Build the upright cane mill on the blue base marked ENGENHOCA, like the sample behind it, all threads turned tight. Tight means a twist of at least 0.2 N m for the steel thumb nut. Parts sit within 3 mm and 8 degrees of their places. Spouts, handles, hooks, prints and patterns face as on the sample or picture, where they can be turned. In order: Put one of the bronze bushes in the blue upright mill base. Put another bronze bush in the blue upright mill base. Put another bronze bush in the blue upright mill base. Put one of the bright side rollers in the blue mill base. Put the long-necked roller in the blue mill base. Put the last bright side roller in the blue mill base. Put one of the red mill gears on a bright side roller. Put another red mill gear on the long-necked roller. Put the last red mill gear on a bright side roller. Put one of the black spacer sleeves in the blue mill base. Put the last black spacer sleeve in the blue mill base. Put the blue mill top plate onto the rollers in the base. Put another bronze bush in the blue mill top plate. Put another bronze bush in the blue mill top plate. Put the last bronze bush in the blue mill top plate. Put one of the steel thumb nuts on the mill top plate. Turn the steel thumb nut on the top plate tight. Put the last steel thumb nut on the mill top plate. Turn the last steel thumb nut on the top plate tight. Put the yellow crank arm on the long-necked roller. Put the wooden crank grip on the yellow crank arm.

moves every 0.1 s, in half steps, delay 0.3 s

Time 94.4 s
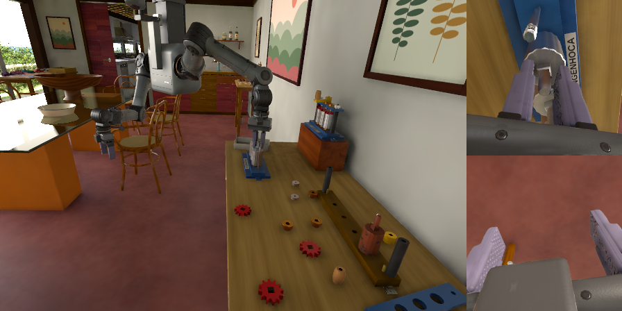C523 R335631538500600500426500568094e343594625 L528595498500600500405500531024e462488504

L523436455500496500540
L525458450500496500538
L524482457
L513496477
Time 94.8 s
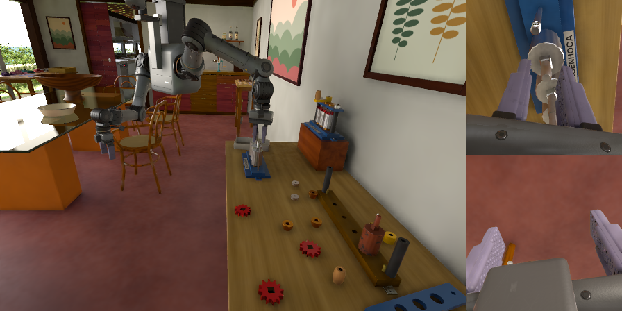C523 R335631538500600500426500568094e343594625 L529585495500600500405500531036e461484505

L504500493
hold
hold
hold
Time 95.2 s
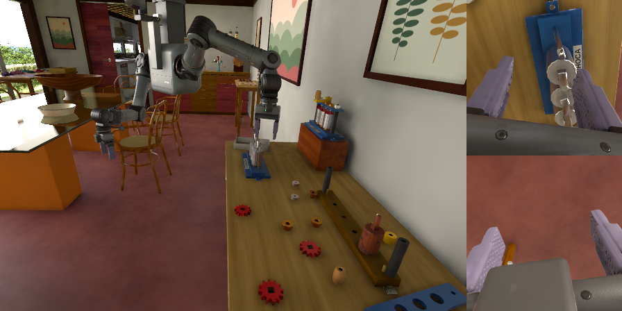C523 R335631537500600500426500568094e343594625 L533579487500600500404500529064e466483507

hold
B502502500
B506507500
B512515500
B518523500
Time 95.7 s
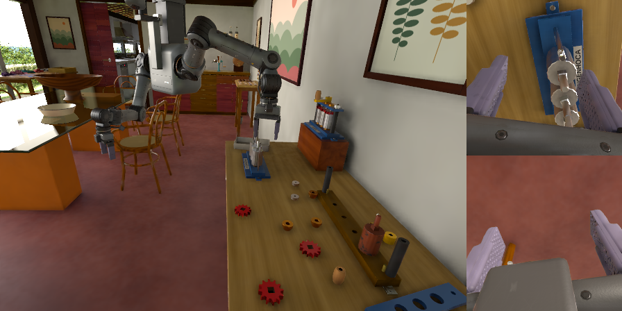C523 R335631538500600500426500568094e343594625 L533579486500600500404500529074e466483507

B524529500
B529535500
B534541500
B537545500
